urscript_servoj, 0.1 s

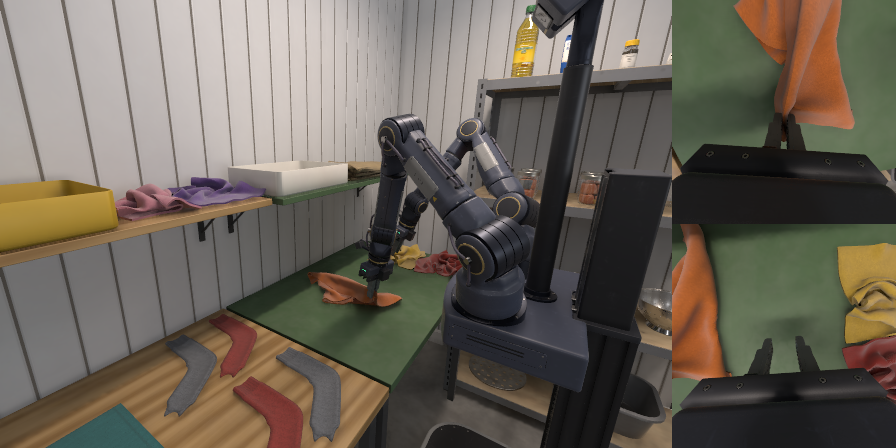R joints 20 37 16 117 -85 24 66, 477 -239 132, 34 1 -94, 1 -100 -1, 33. L joints -29 56 -10 112 -49 15 53, 424 40 77, 17 -5 -98, -29 -96 0, 7. Torso joints 591. Base. Camera -39 904 585, 56 -79 -27, -82 -58 1
servoj([0.3512, 0.6477, 0.2774, 2.0398, -1.4832, 0.4260, 1.1509]) # right
rq_move(179) # right
servoj([-0.5028, 0.9739, -0.1812, 1.9622, -0.8638, 0.2552, 0.9208]) # left
rq_move(240) # left
set_torso([0.591])
set_base([0.000, 0.000, 0.0000])

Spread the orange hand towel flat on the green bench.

servoj([0.3508, 0.6482, 0.2770, 2.0397, -1.4845, 0.4260, 1.1523]) # right
servoj([-0.4894, 0.9202, -0.2250, 2.0285, -0.8690, 0.2230, 0.9261]) # left
set_base([0.000, 0.000, -0.0001])
